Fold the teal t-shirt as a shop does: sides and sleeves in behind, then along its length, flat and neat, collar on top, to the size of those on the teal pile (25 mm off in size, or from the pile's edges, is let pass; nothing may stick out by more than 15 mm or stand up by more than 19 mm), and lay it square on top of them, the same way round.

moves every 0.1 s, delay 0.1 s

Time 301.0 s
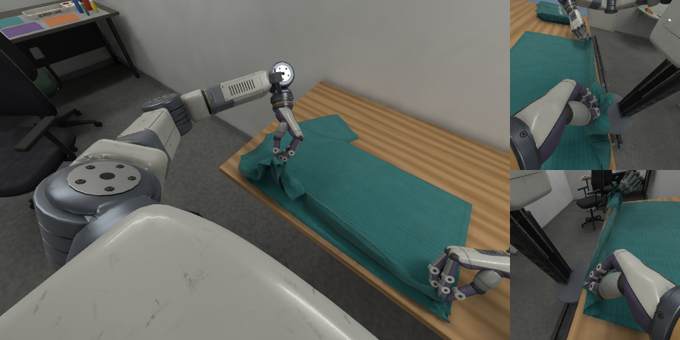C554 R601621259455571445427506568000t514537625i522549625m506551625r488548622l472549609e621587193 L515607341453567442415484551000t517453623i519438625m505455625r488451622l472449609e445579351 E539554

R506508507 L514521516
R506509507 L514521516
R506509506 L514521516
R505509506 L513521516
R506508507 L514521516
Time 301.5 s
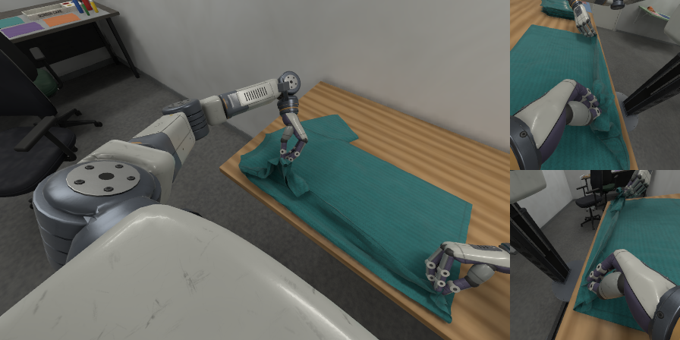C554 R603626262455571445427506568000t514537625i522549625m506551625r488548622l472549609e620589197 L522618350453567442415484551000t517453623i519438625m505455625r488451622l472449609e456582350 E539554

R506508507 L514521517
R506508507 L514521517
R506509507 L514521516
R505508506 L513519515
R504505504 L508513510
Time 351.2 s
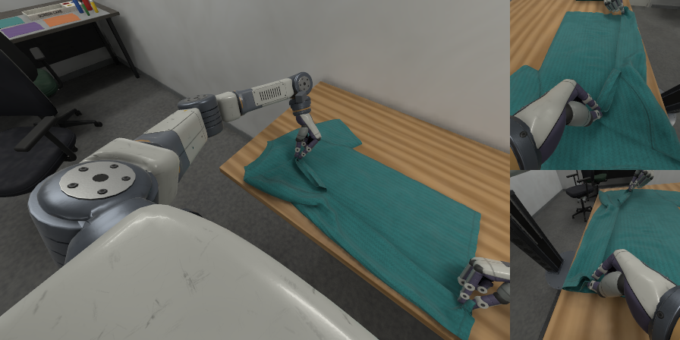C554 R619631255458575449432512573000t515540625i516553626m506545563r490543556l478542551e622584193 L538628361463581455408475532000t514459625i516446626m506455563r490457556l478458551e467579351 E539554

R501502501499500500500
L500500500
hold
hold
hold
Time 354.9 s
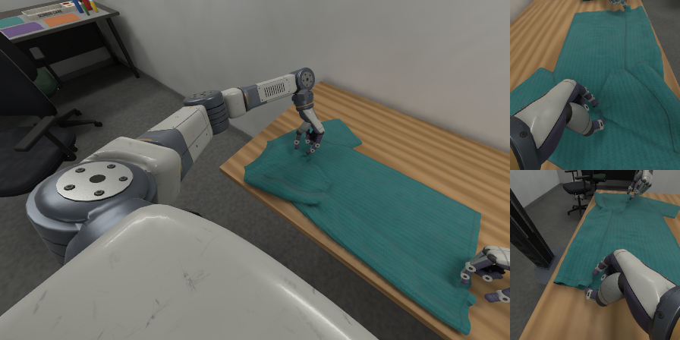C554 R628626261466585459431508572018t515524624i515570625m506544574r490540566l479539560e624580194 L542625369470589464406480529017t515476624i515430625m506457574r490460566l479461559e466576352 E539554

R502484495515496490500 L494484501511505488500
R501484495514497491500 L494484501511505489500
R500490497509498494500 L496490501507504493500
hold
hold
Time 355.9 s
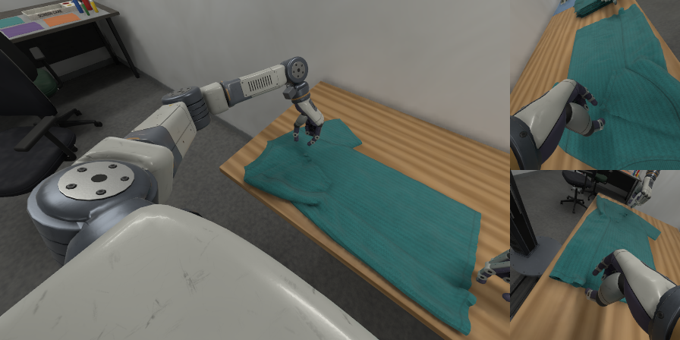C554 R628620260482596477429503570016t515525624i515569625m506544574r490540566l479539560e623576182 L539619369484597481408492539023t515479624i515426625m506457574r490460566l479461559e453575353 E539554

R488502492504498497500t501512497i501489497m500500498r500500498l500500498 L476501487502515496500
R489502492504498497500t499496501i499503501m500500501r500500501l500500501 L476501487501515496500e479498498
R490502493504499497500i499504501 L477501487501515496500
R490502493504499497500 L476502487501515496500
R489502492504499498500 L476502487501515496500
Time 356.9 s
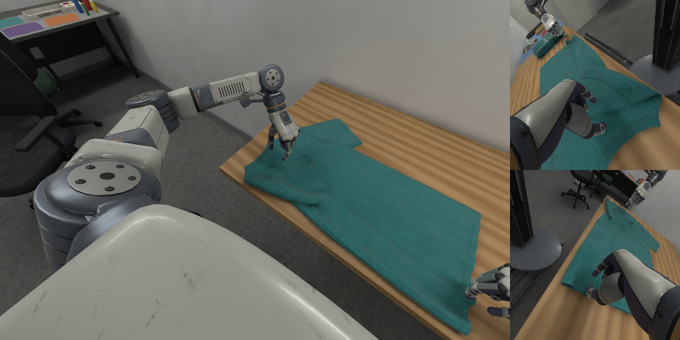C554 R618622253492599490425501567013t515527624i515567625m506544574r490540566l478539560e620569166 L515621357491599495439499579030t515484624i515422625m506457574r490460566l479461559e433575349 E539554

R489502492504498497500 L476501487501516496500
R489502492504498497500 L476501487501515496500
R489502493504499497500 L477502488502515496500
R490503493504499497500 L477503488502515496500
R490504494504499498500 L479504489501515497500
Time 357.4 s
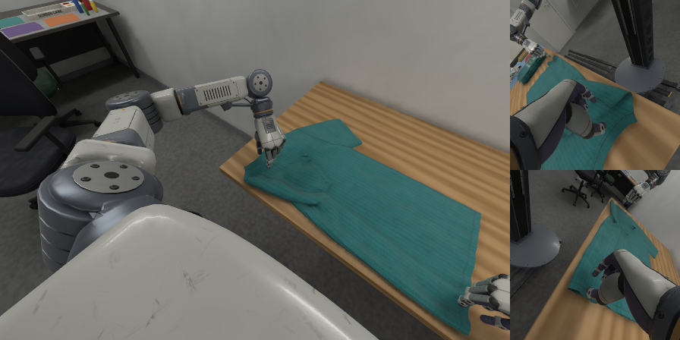C554 R613623249498600497424501565013t515527624i515567625m506544574r490540566l478539560e618563159 L504621351498600499463500593030t515484624i515422625m506457574r490460566l479461559e423573346 E539554

R492506495503499499500 L482507491500513498500
R493508496 L486510493500510499500
R495510497 L489513495500508500500
R495511498 L490514496500508501500
R496512498 L491514497500508501500e500500500
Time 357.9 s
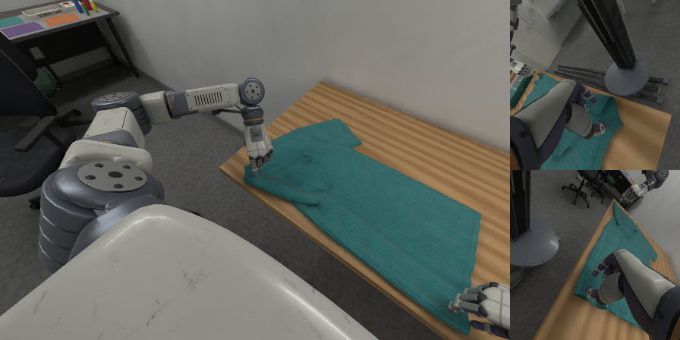C554 R609626247500600500423500564013t515527624i515567625m506544574r490540566l478539560e617560157 L497625347501600500480500598030t515484624i515422625m506457574r490460566l479461559e420573344 E539554

R496511499 L493513497500508500500
R497510499 L495511498500505500500
R498509499 L497510498
R499508499 L498509499
R500507500 L499508500
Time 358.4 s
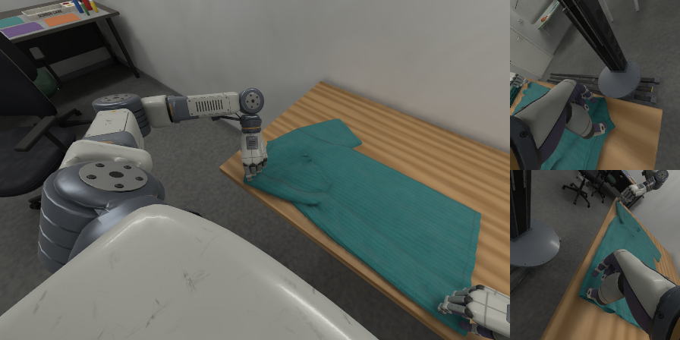C554 R607632247500600500423500564013t515527624i515567625m506544574r490540566l478539560e616562157 L493632346500600500490500600030t515484624i515422625m506457574r490460566l479461559e420574344 E539554

hold
R500502500
hold
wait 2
R500501500 L500502500
R500503500 L500503500
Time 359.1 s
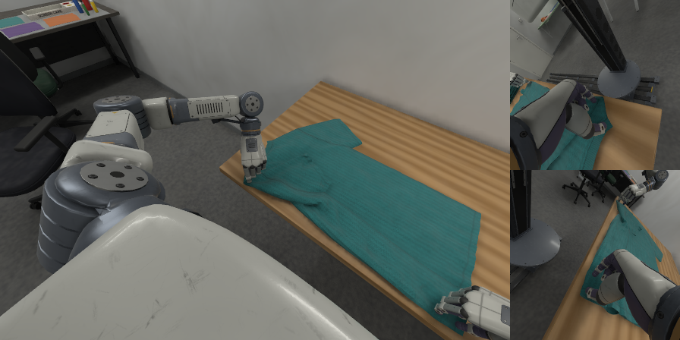C554 R607633247500600500423500564013t515527624i515567625m506544574r490540566l478539560e616562157 L493633346500600500490500599030t515484624i515422625m506457574r490460566l479461559e420574344 E539554

R500504500 L500504500
L500504500
R500503500t501499500
Li500499501
hold
Li500498501
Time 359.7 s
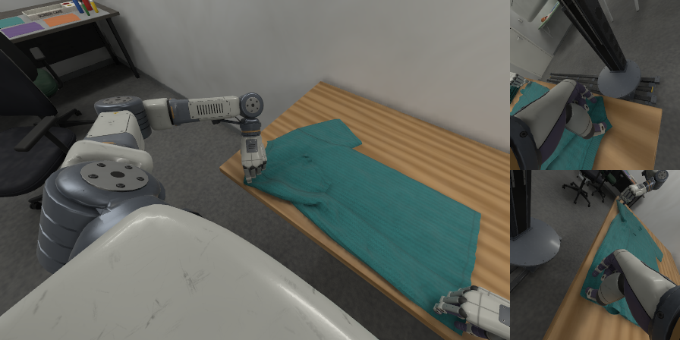C554 R608634247500600500423500564014t515526624i515567625m506544574r490540566l478539560e617563157 L493634346500600499490501599029t515484624i515423626m506457574r490460566l479461559e420575344 E539554

Li500498500
L500503500500500500500
L500504501498500500500
Ri500501501 L499504501497500500500
L499504502497500500500i500497500
L498503502497500500500
L497504503
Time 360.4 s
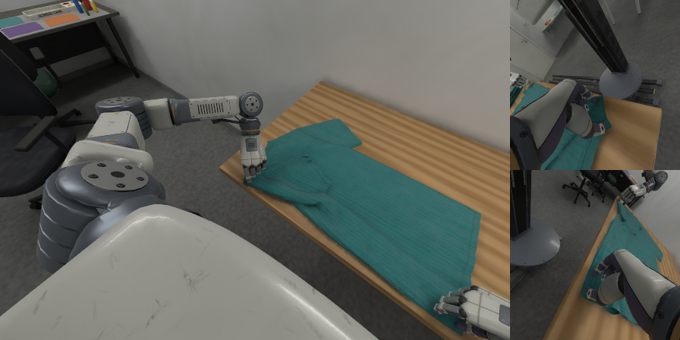C554 R608634247500600500423500564014t515526624i515567626m506544574r490540566l478539560e617563157 L493634346501600496490504599029t514483624i515422625m506457574r490460566l479461559e420575344 E539554

L496504504
Rt501499501 L495504504t502503501
Ri500501500 L494503505i501501501
L494503505
L495504505t503505500i501503500
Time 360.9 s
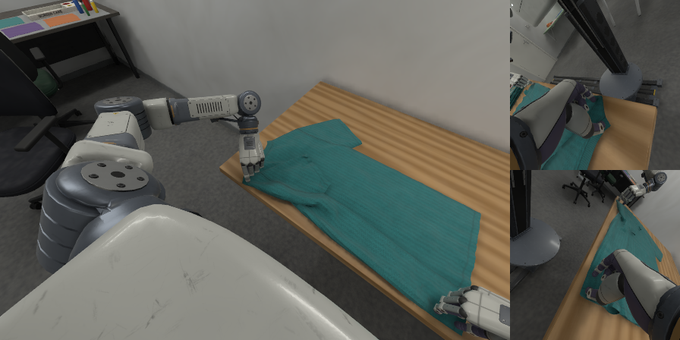C554 R608634247500600500423500564014t515527625i515567626m506544574r490540566l478539560e617563157 L491634348501600495490505599029t513482624i515420626m506457574r490460566l479461559e420575344 E539554

Ri500501500 L495504505
L494504505t504505500i500503499
L494504505t504505501
L495503504
L497503503t504505501
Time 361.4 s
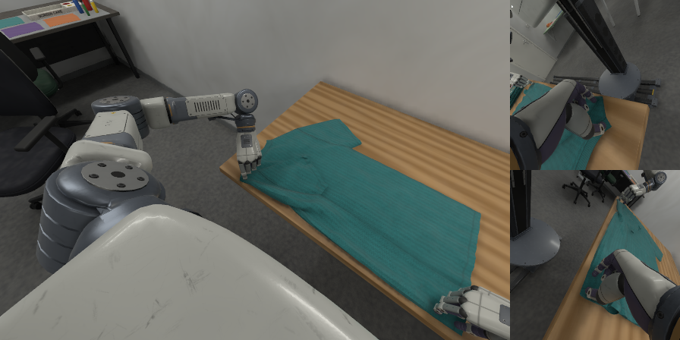C554 R608634247500600500423500564014t515527625i515567625m506544574r490540566l478539560e617563157 L489634350501600495490505599029t514484624i515422625m506457574r490460566l479461559e419574344 E539554

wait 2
Rt501498500
hold
Li500501501
L499504501
Ri499501500 L498504502
L496504503
L495504504
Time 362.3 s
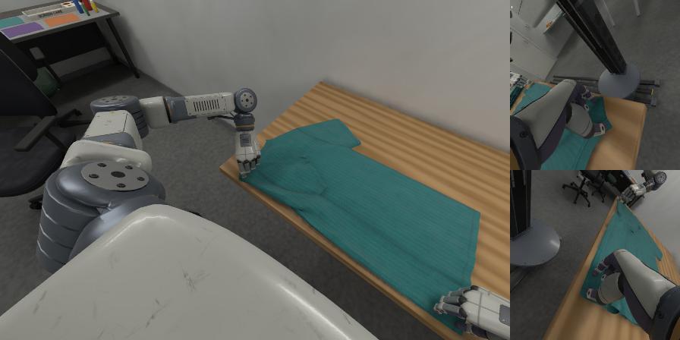C554 R607634247500600500423500564014t515526624i515567625m506544574r490540566l478539560e617563157 L488634351501600495490505599030t515484624i515422626m506457574r490460566l479461559e418574344 E539554

Rt502498500 L495504504
L495504504
L495504504i501501499
hold
Rt501498500
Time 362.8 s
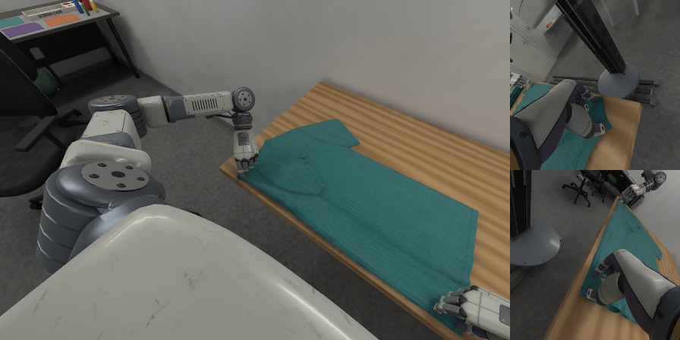C554 R607634247500600500423500564014t515526624i515567625m506544574r490540566l478539560e617563157 L487634352501600495490505599030t515484624i515423625m506457574r490460566l479461559e418574343 E539554

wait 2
Rt500499500i500498499
Rt500504500i501494499m500500499r500500499l500500499 Li500499500
R500500501t501509499i502490498m500500497r500500497l501500497 L498502501
R501497501t501513497i502486496 L499498501t503504501
R501494500t501509498i502490498m500500497r500500497l501501497 L499494501
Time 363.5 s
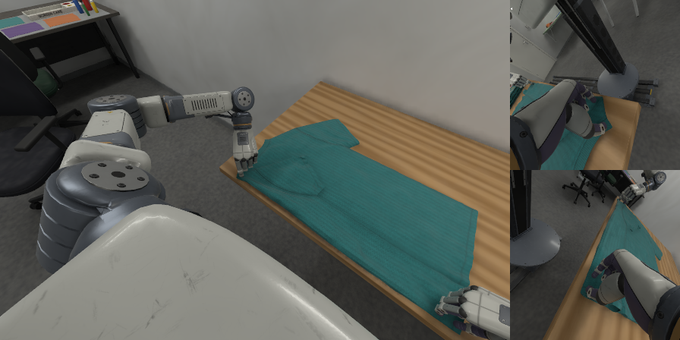C554 R607633247500600500423500564003t516533623i516558623m507544571r490540564l479539557e616563157 L486634352501600495490505599032t516486625i515422625m506457574r490460566l479461559e417573343 E539554

R500491500t500503500i500498500m500500497r500500497l501501497 L500491500
R501489503500502500500t499497501i499503502m500500497 L503489500500497500500t498489499i499511500
R504487509500505500500t499489503i498513503m500499504r500500502l500500502 L508487502501491500500
R507486514500508500500t499490502m500499504 L512485504502486501500t498488499i500504500
R507488514500508500500r500499503 L512488505502487501500t499496500i500503500
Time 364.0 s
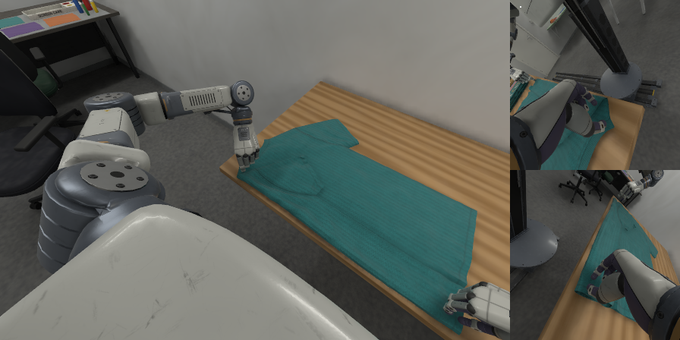C554 R609628250500600500427500568010t515529624i515565625m507543572r490540563l479540557e617562157 L489628353501600496480504598019t516477624i515431625m506457574r490460566l479461559e417572343 E539554

Rm500501502r500500502l500500502 L507493503t499497500
Rr500500502 Lt500499500
R500500500l500500502 Lt501484496i502516496m500500498r500499498l500500499
L500500500t500497499i500503499m499500500r500500501l500500501
Rl500499501 Lt500502501i500497501r500500501 B500500493
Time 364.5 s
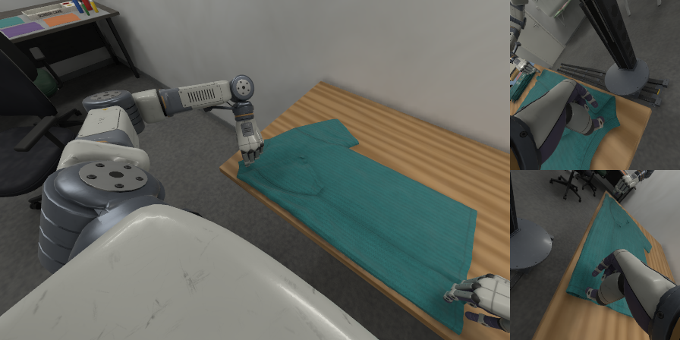C554 R610626252500600500430500571014t515526624i515568626m507544574r490540566l479540559e617563158 L491626353500600497474503596003t516467622i516441623m506457573r490460565l479461559e417571343 E539554

Lt499507502i499492502m500500501l500500501 B500500477
B500500459
B500500448
B500500447
B500500457
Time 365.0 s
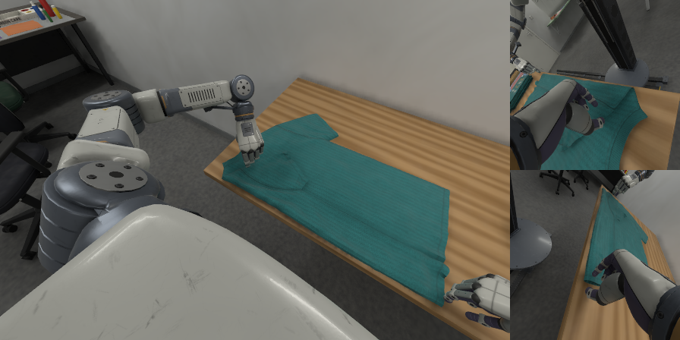C554 R610626252500600500430500571014t515526624i515568626m507544574r490540566l479539560e617562158 L491626354500600497474503596014t515473624i515433625m506457574r490460566l478461560e417571343 E539554

B500500473
hold
hold
hold
hold
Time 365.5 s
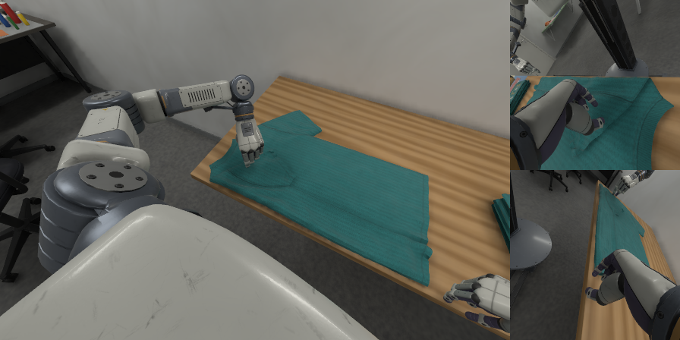C554 R610626252500600500430500571014t515526624i515568626m507544574r490540566l479539560e617562158 L491626353500600497474503596014t515473624i515433625m506457574r490460566l478461560e417571343 E539554

hold
R508496514500503499500 L509496512502494498500
R515492529501505499500 L518492525503488496500
R519489538501506499500 L523489534504485495500
R519490538501506499500 L524490534504484495500
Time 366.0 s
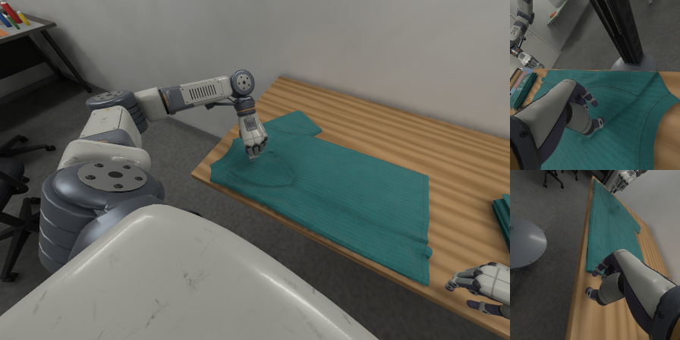C554 R615624261501600501434500575014t515526624i515568626m507544574r490540566l479539560e619570165 L496624362505600500462501592014t515473624i515433625m506457574r490460566l478461560e419572345 E539554

R519490537501507498500 L523491532504484495500
R517492537501507498500 L523492531504484495500
R516495538501506498500 L524494532505486495500
R515498540501506498500 L524498532505487496500
R514500541502506498500 L525500532505487496500e517500507
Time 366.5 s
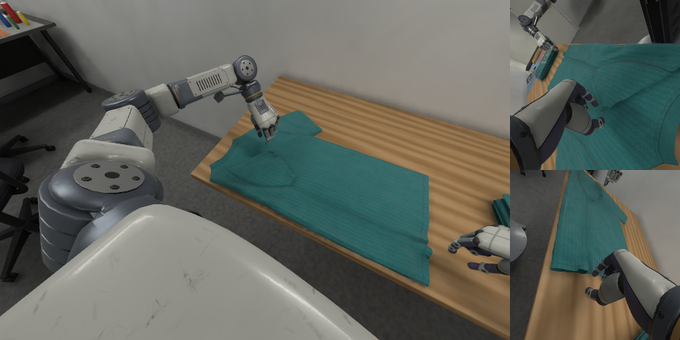C554 R623620278503600502441500581014t515526624i515568626m507544574r490540566l479539560e622578178 L507620376511599508441500581014t515474624i515433625m506457574r490460566l478461560e425573347 E539554

R513501541502505498500 L525501531506487496500e518501507
R512501541501505498500 L524502531506488496500e519503506
R512502541501505498500 L524503530505488496500
R513502541501506498500 L524502531505488496500
R513502541501506498500 L525502531506487497500
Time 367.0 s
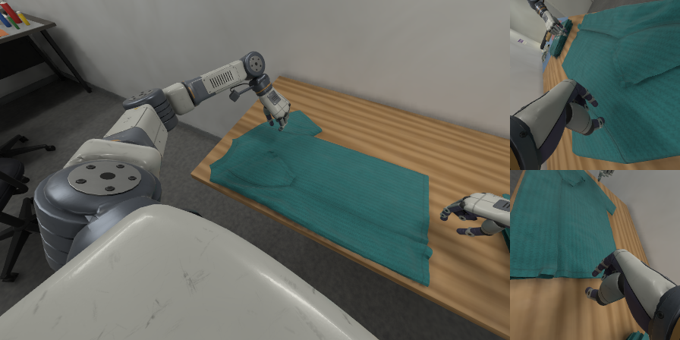C554 R630621300506600503450500587014t515526624i515568626m507544574r490540566l479539560e623584201 L521621394514597520424498565014t515474624i515433625m506457574r490460566l478461560e436575350 E539554

R512502541501505497500 L525502530506487497500
R512502541502505497500 L525502530506487496500
R513502540502505498500e496495537 L525502530505488496500
R512502540501505498500 L525502530505488496500
R513501541501506498500 L525502530506488496500
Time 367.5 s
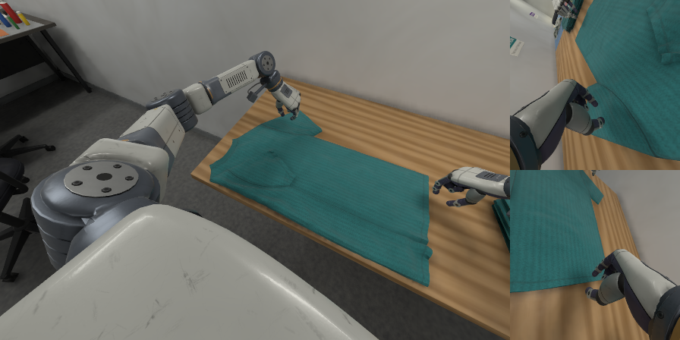C554 R636622319509599504457500590014t515526624i515568626m507544574r490540566l479539560e621584217 L532622408514594530413498548014t515474624i515433625m506457574r490460566l478461560e446577352 E539554

R512502540501506498500 L525502531506488496500
R511502537502506498500 L523503529506487496500
R510504533502505498500 L521504526505488497500
R508507526501503497500 L516507520504491498500
R505509518 L511510514503494499500
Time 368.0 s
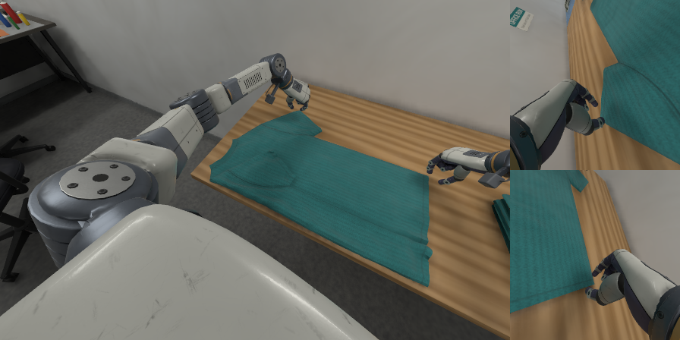C554 R641624338513599505466500594014t515526624i515568626m507544574r490540566l479539560e615580239 L544624423512590541404500528014t515474624i515433625m506457574r490460566l478461560e463577352 E539554

R503511511501500498500 L507512510503496499500
R501513507501500498500 L505513508502497499500
R500514505501500498500 L504513507502497500500
R501513505501500498500 L504512506502497500500
R501509503 L502508504
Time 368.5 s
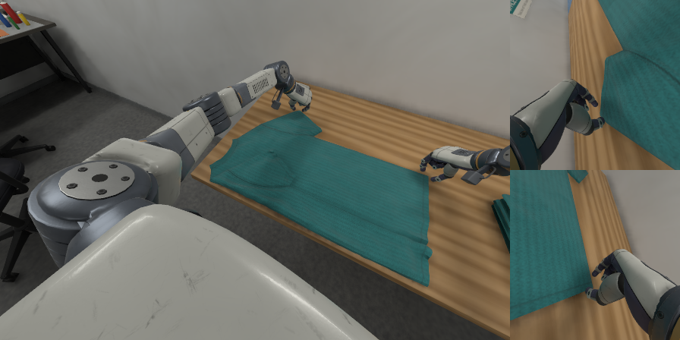C554 R642630342516599506466500594014t515526624i515568626m507544574r490540566l479539560e612581244 L547630428510589545403500523014t515474624i515433625m506457574r490460566l478461560e468578351 E539554

hold
L500500500
hold
hold
R500503500 L501504500
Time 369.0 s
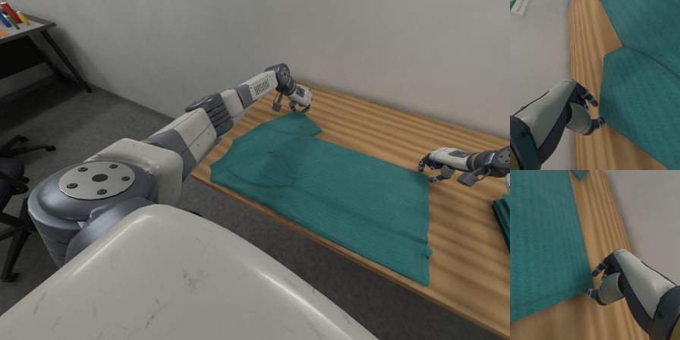C554 R643631343517598506466500594014t515526624i515568626m507544574r490540566l479539560e611581244 L547631428510588546402500522014t515474624i515433625m506457574r490460566l478461560e470579351 E539554

R499506501 L501507501
R499507501 L501508501
R499507501 L500507501
R500506500 L500506501
R500504500 L500504500
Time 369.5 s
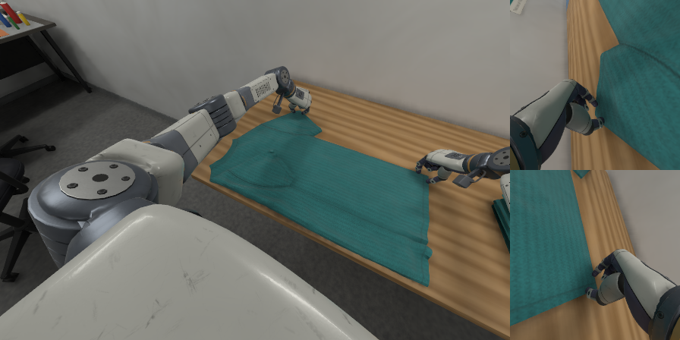C554 R642634343517598506466500594014t515526624i515568626m507544574r490540566l479539560e610582245 L547634429510588546402500522014t515474624i515433625m506457574r490460566l478461560e472579350 E539554

R500502500 L501503500
R500503500 L500503500
hold
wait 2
Rt500505500i500494500 Lt500493500i500504500
hold
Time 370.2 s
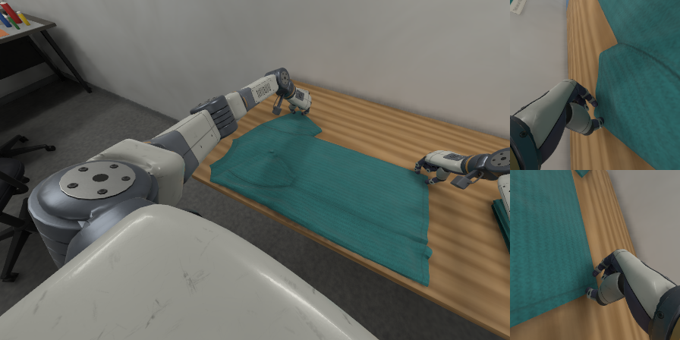C554 R642635343517598506466500594014t515526624i515568626m507544574r490540566l479539560e610582246 L547635429510588546402500522014t515474625i515434625m506457574r490460566l478461560e472580350 E539554

Ri500494500 Li500504500
Rt501505500i501493500 Lt501495500i501505500
Rt501505500i501494500 Lt501495500
Rt501505500i501493500 Lt500495500i500505500
Rt501505500i501493500 Lt500495500i501505500
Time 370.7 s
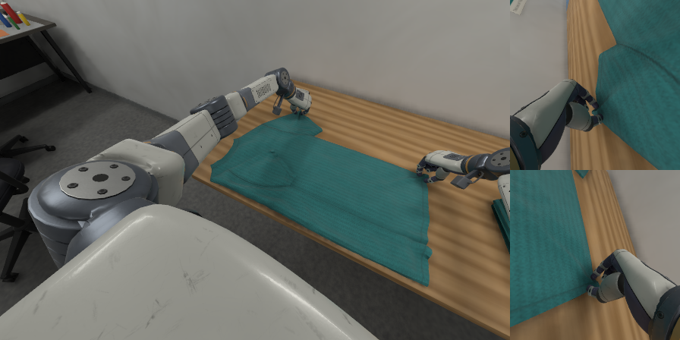C554 R642635343517598506466500594003t514533625i516558626m507544574r490540566l479539560e610582246 L547635429510588546402500522002t515465625i515439626m506457574r490460566l478461560e472580350 E539554

Rt501506500i501493499 Lt500495500i501506500
Ri501493499 Lt500494500i501506500
Rt501506499i501494498 Lt500493500i501507500
Rt500507499 Lt500494499i501507499
Rt501509497i501493497 Lt500493499i501509498
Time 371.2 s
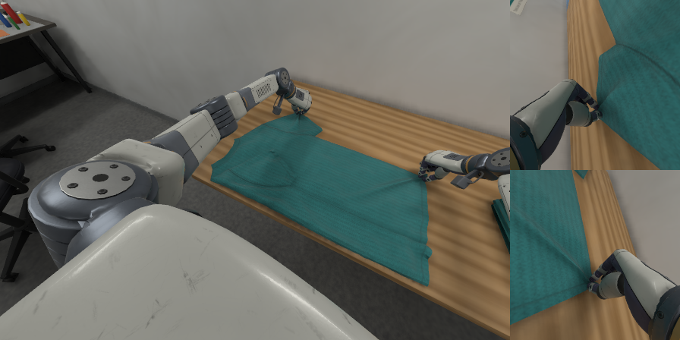C554 R642635343517598506466500594000t515536625i517551626m507544574r490540566l479539560e610582246 L548635429510588546402500522000t515459625i516443627m506457574r490460566l478461560e472580350 E539554

Rt503526491i504478490m500500498r500501498l500501498 Lt501490496i502512496
Rt505539481i507466479m500500497r500500497l501500497 Lt503475490i505526489m500500497r500500497l501500498
Rt506543477i509462475m500500497l501500497 Lt505460480i509540478l501500497
Rm500500497r500500497l501501497 Lt506456477i510543474m500500497r500500497
Ri508463475m500500497r500500497l501500497 L499503500m500500497r500500497l501500497
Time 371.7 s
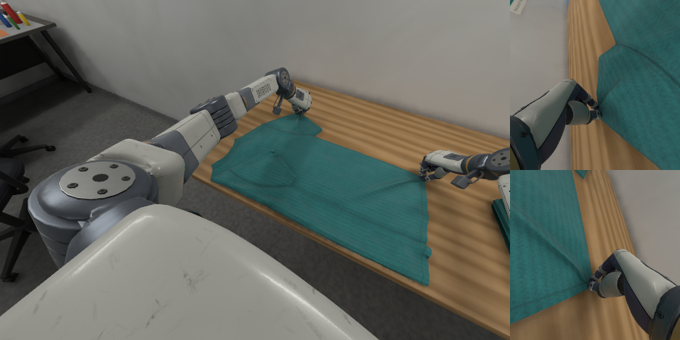C554 R642635343517598506466500594000t515539625i517549625m507544571r491540563l479539557e610582246 L547635429510588546402500522000t515458626i516445627m506457571r490460564l479461558e472580350 E539554

R499502500m500500497l500500498 Lm500500497r500500497
Rm500500497r500500497l500500498 Lm500500497r500500497l501500498
Rm500500497l500500498 L499503500m500500497r500500497l500500498
Rm500500497r499501497l500501498 Lm500500497l500500498
R500502500m500500497l500501498 L499503499t506458477m500500497r500499497l500500498
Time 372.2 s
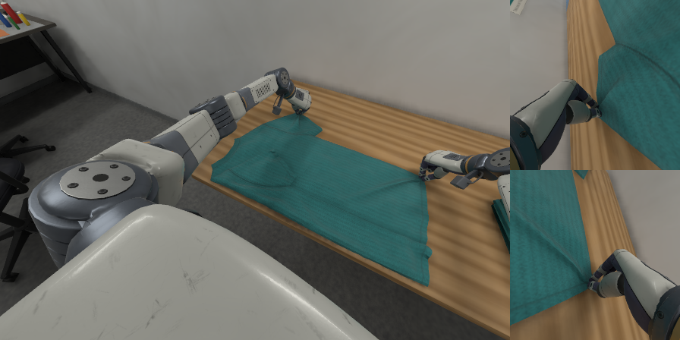C554 R642635343517598506466500594000t515539625i517549625m507544566r491540559l479540553e610583245 L547635429510588546402500522000t515457625i516444627m506457567r491460560l479461554e472580350 E539554

Lm500500497l500499498
R499502500m500501498r500501499l500501499 Lm500499498r499499498
Rr500502499 Lm500499498r499499499
Rl500501499 L499503499r499499499l500499499
Lm500499499r500498499
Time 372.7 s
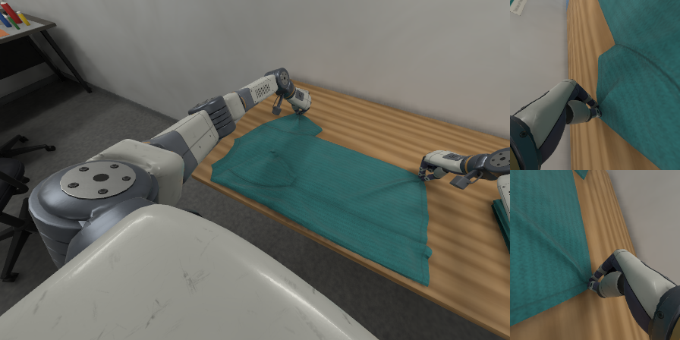C554 R642635343517598506466500594000t515539625i517549625m507545563r490542556l478541551e611583245 L547635428510588546402500522000t515457625i516444627m506456563r490459557l479460552e471580350 E539554

R499502500r500501499 Ll500499499
hold
Ll500499500
R500501499 L499501499e495497502
R499499499 L498499498
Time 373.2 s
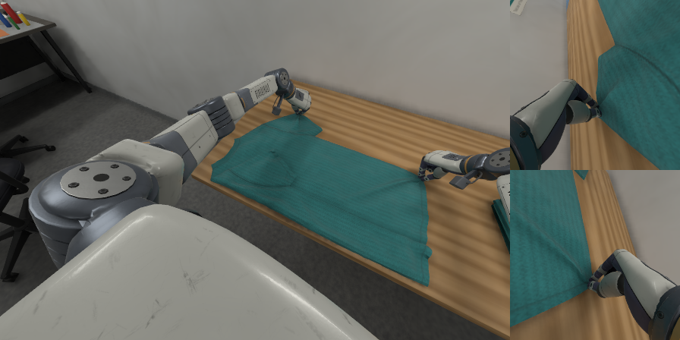C554 R641635343517598506466500594000t515539625i517549625m507545563r490543556l478542551e611583245 L547635428510588546402500522000t515457625i516444627m506455563r490457556l478458551e470580351 E539554

R499496498 L497496497
R499494498 L498494496
R499492498 L498492496
R498491497 L498490495
R498490496 L497488494
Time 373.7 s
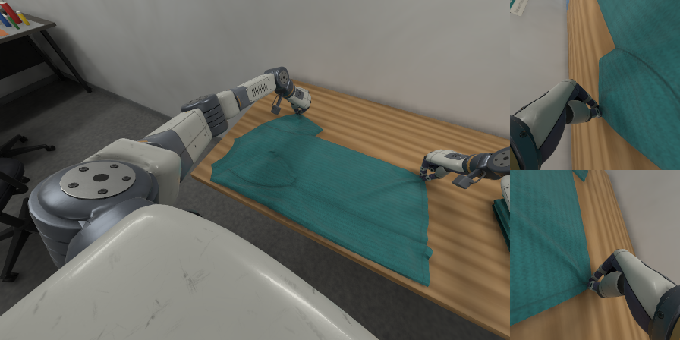C554 R641632342517598506466500594000t515539625i517549625m507545563r490543556l478542551e612583242 L546632426510588546402500522000t515457625i516444627m506455563r490457556l478458551e465579351 E539554

R498490495 L496487494
R498492496 L497490495
R499496498
hold
hold
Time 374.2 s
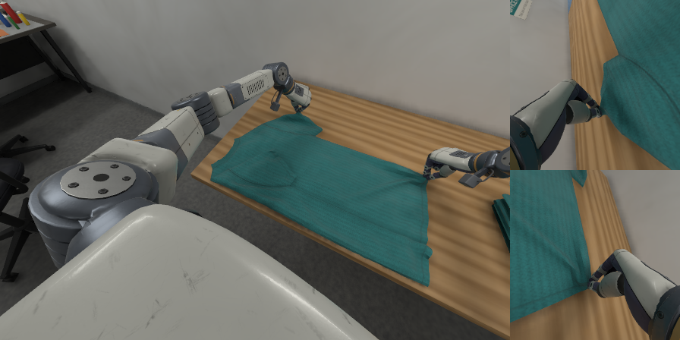C554 R640628340517598506466500594000t515539625i517549625m507545563r490543556l478542551e614583240 L545627424510588546402500522000t515457625i516444627m506455563r490457556l478458551e461578352 E539554

L500500500
hold
L499498499
R498498498501500499500 L496492493501500499500
R496496496502500499500 L492486486502500499500
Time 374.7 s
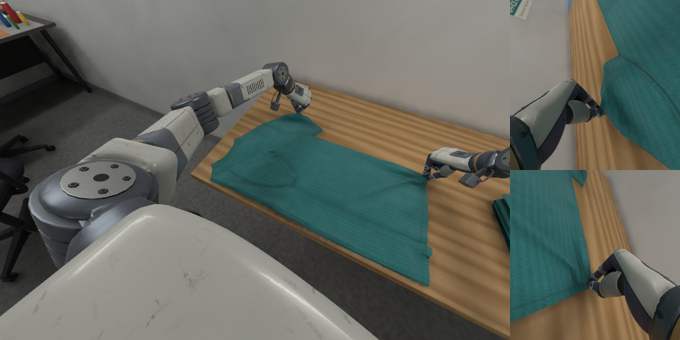C554 R640628340517598507466499594000t515539625i517549625m507545563r490543556l478542551e614583239 L544626423510588546402500522000t515457625i516444627m506455563r490457556l478458551e458578352 E539554

R495494493503500498500e507503483 L489481481502500499500
R494493493504501498500 L489480480502500499500
R494495493503500498500 L489481480502500499500
R495496494503500499500 L490481480502500499500
R495495494503500499500 L490481481502500498500
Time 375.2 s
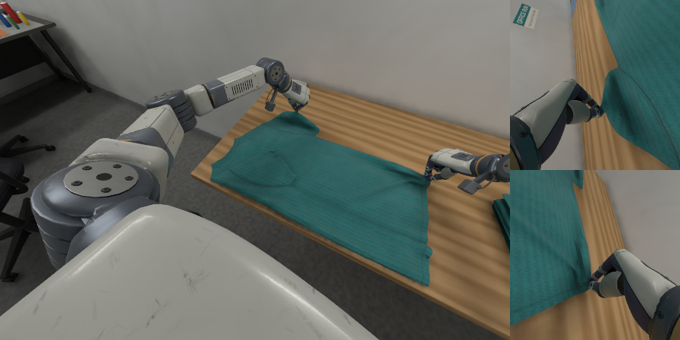C554 R637625337520597512466495594000t515539625i517549625m507545563r490543556l478542551e616585231 L539616414512586550402501522000t515457625i516444627m506455563r490457556l478458551e443576351 E539554

R495495493503500498500 L489481481502500498500
R494494493504500498500 L489481480502500499500
R495494493504500498500 L489481480502500499500
R495496493504500499500 L489482480502500499500
R495496493503500498500 L489482480502500498500
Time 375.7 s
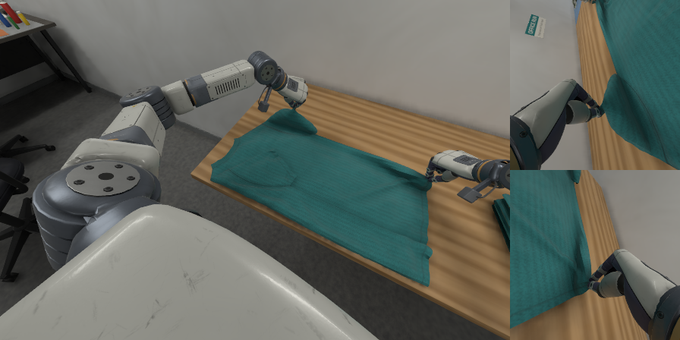C554 R634622334523596518466490593000t515539625i517548625m507545563r490543556l478542551e618587224 L533607404514584553402502521000t515457625i516444627m506455563r490457556l478458551e431572349 E539554

R494495493503500498500 L489482480502500498500
R494495493503500498500 L489483480502500499500
R495495493504500499500 L490483480503500499500
R495496493504500498500 L490482480503500499500
R495496492503500498500 L489483481503500499500
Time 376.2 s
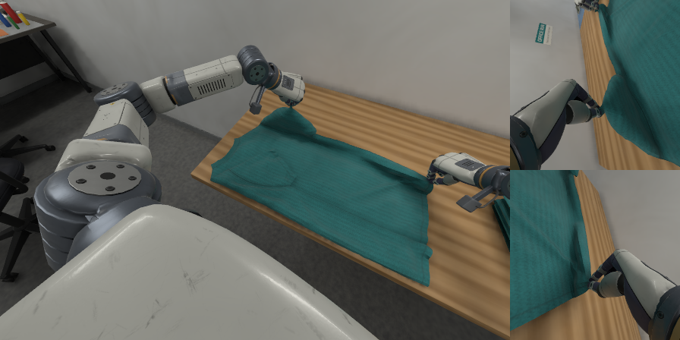C554 R632620330526594524465486593000t515539625i517548625m507545563r490543556l478542551e619588217 L528598394516581557402504521000t515457625i516444627m506455563r490457556l478458551e421568346 E539554

R495496492503500498500 L489486481502500499500e483487494
R495498492504500498500 L489491481502500498500
R495499492504500498500 L490494481503500498500
R495500491504500498500 L490498481503500498500
R495500491504500498500 L491499482503500498500
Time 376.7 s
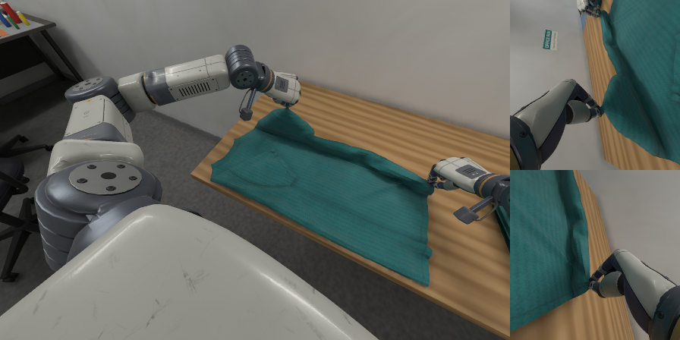C554 R630619327529591529465482592000t515539625i517548625m507545563r490543556l478542551e619590212 L523593385518577561402505521000t515457625i516444627m506455563r490457556l478458551e414564343 E539554

R497500494503500499500 L494500489
R499500498
L500501500
hold
hold
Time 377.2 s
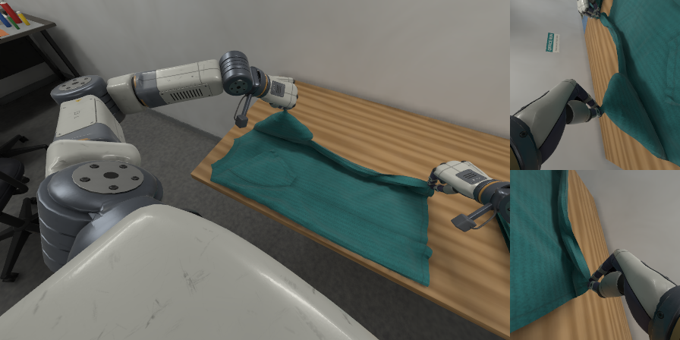C554 R629619325530590532464479591000t515539625i517548625m507545563r490543556l478542551e619591208 L521593381519576562403506522000t515457625i516444627m506455563r490457556l478458551e409562341 E539554

hold
hold
hold
hold
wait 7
R501498496501501499500 L497498495501500500500
